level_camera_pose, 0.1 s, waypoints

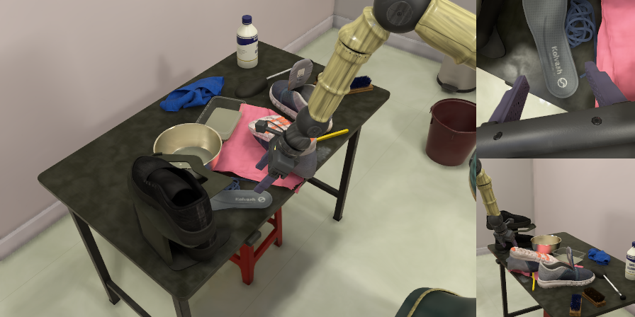R 36 821 789, -53 85 4, 8 0 100, 73. Camera 916, -2 69 72, 100 3 0
R509705447447585504508500600073

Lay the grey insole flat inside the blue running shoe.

R505713448448585504509500600073
